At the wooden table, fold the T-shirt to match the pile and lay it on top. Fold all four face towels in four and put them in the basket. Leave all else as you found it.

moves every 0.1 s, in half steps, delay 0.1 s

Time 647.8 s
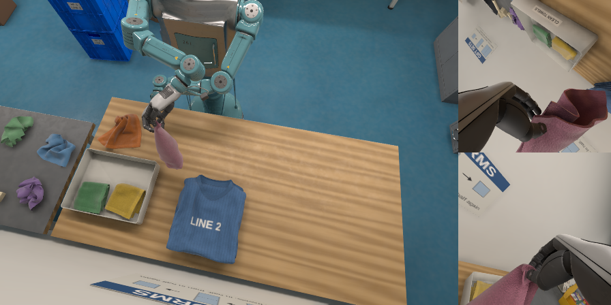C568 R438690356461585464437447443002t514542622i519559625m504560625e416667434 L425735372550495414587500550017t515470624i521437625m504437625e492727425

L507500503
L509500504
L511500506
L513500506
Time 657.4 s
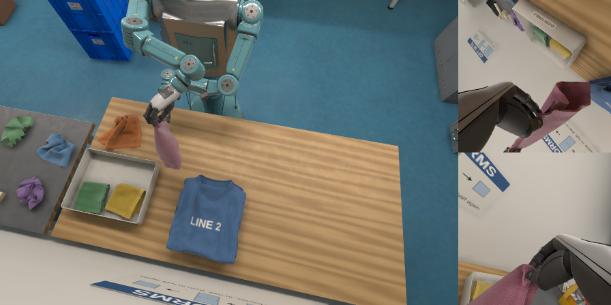C568 R438690356461585464437447443002t514542622i519558625m504560625e416667434 L433734380550495414587500550000t515458622i521444624m504443624e500730424

R500496500500502500500t506531483i501477489 L487500509t501510502i500495501m500495501
R500490500 L479500527t500515502i500489501m500491501
R500486500 L476502542500500502500t500505501i500497501m500498501e473522530
R500484500500498500500 L485502540502500512500t500508500i500493500m500494500e485530529
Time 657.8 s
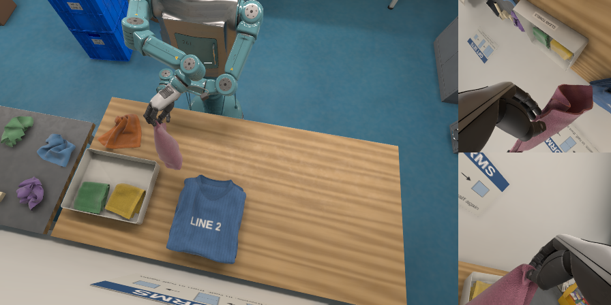C568 R438689356460585465436447444001t514543622i519558625m505560625e417667434 L430734382550495414587500550016t515468624i521437625m504437625e497729424

R500484502 L498500533507502523500t500501500i500499500m500499500
R500484502500498500500 L511500526506502531500t500506500i500494500m500494500
R500482502500496500500 L517502523507502535500t500501500i500499500m500499500
R501482504 L521502522507502535500t500505500i500495500m500495500
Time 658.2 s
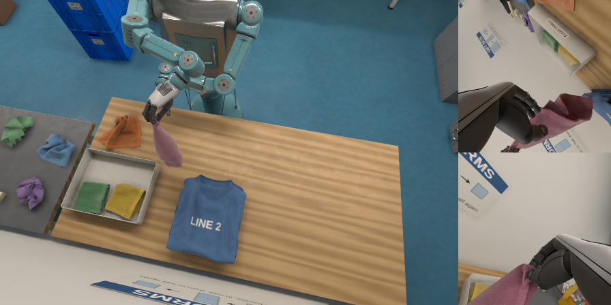C568 R438686356461585464437447443001t514543622i519558625m505560625e417665435 L429735389549506413586511549027t515474624i521432626m504432625e496735429

R501480506500496500500 L523502522507502535500t500502500i500499500m500499500
R503480505 L528502517507502537500t500504500i500497500m500497500
R501480506500496500500 L529502515507502537500t500502500
R501480506 L531504512507502535500t500502500i500498500m500498500e535516503
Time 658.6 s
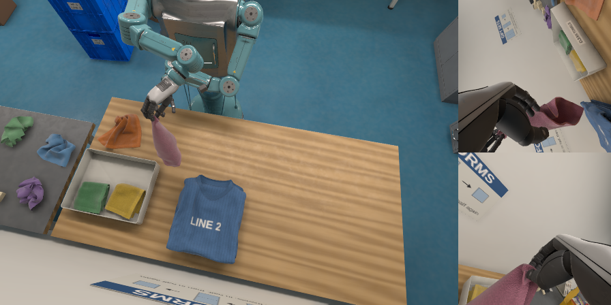C568 R438681357462585463439447441001t514543622i519558625m505560625e416663435 L434736394544523413581531549034t515478624i521428626m504429625e502740430

R501478506500498500500 L531504510507502535500t500502500m500498500
R504480507500496500500 L530502506507502537500i500499500
R504480507500496500500 L531502504507502537500
R502480508500496500500 L533504500507504535500
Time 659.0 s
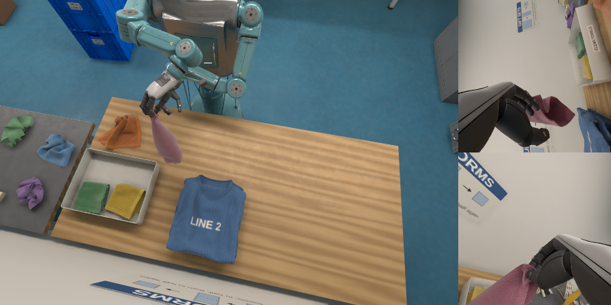C568 R439677358463585462440447440001t514543622i519558625m505560625e414660436 L440737396533539414571549550039t515480624i521426626m504426625e510744432

R502478508500494500500 L533504493503504536500
R502478510500492500500 L537504489501506536500e562508502
R502476512500492500500 L542504484499508537500e572504502
R505476513500492500500 L547504480499508537500e578500505
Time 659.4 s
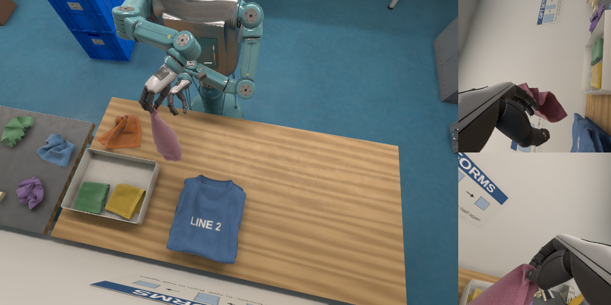C568 R439673360464585461443447437001t514543622i519558625m505560625e412658437 L446738395518549415558565550039t515480624i521426626m504426625e521747433

R505476513500492500500 L551506480499508537500e579498509
R503476516500492500500 L551506478499508537500
R503478516500492500500 L548506476499508537500
R503480514500492500500e489480508 L544504477499508535500
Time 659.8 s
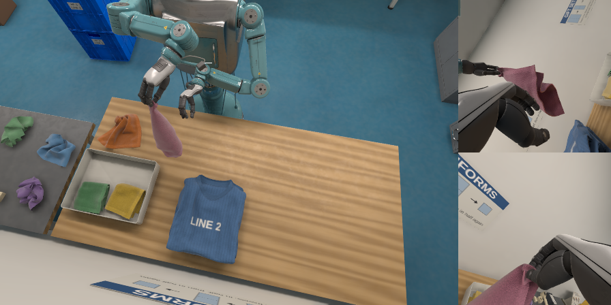C568 R440668363467585458447447434001t514543622i519559625m505559625e409655438 L456739391499551414541579546039t515480624i521426626m504426625e539747435

R505480513500492500500e490476512 L540504478501508535500
R504482511500492500500e491474514 L533504479501508536500
R502486510502492500500e490480512 L527506482501506536500
R502488510 L519504484505504536500
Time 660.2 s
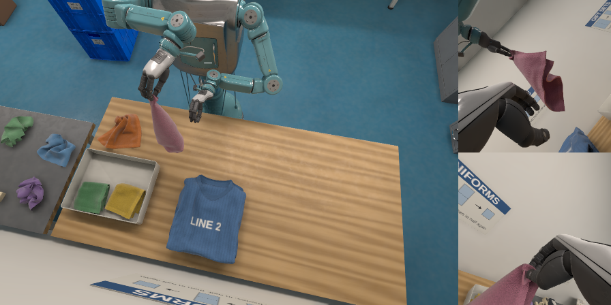C568 R441663366469585456451447431001t515543622i519559625m505559625e406650441 L464740386481548415521587545039t515480624i521426626m504426625e552744438

R502492510500496500500 L514502487511502537500
R502492508500496500500 L512502487513500536500e510498508
R502492508500496500500 L512502489515500534500
R502492508500496500500 L512502489515502534500
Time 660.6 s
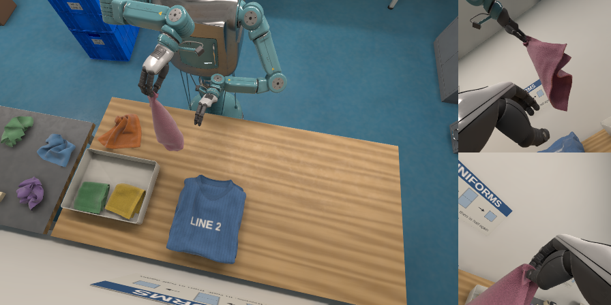C568 R442661367471585456453447429001t515543622i519559625m505559625e405648442 L467741383466547418499587550039t515480624i521426626m504426625e556744441

R501494506500496500500 L510504490515502534500
R503492505500496500500 L510502488515500534500
R503494505500496500500 L510502490515500534500
R502494508500496500500 L509502492515502536500
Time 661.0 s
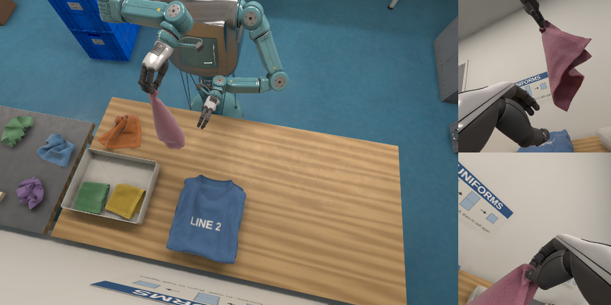C568 R442660369472585455456447428001t515543622i519559625m505559625e403647443 L469741381454546424478578559039t515480624i521426626m504426625e558745443

R501494506500496500500 L508504490515502536500e507502507
R501494506500496500500 L508504490515500534500e505500503
R501494506500496500500 L508504490515500534500
R501494506500496500500 L506502491515502534500
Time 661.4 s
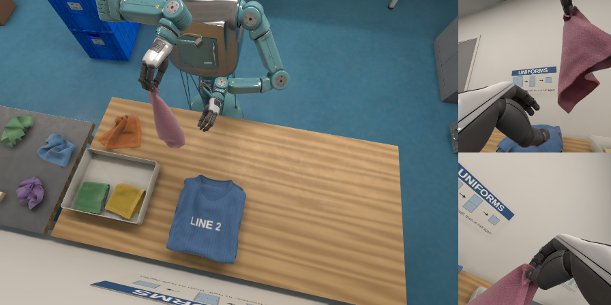C568 R443659370474585454458447426001t515543622i519559625m505559625e402647443 L470742379442540429461562568039t515480624i521426626m504426625e559745445

R501494506500496500500 L506504491515502534500
R501496506500496500500 L506504491515500534500
R501496504500496500500 L504504491517500533500
R501496504500496500500 L504502491515502534500e501502504
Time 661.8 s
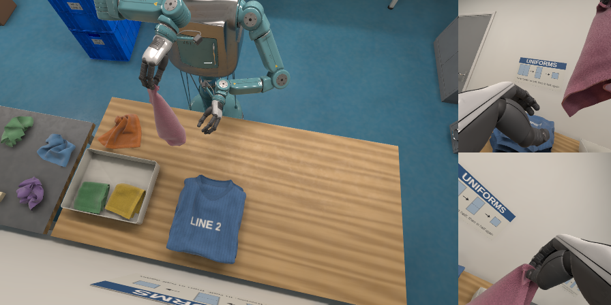C568 R443658371475585453460447425001t515543622i519559625m505559625e400646444 L471742377432532434448543574039t515480624i521426626m504426625e559746448

R501496506500496500500 L504502489515502534500
R503496505500496500500 L502504489515500534500
R503496504500496500500 L500504490515500536500
R501496504500496500500 L500504490515502534500
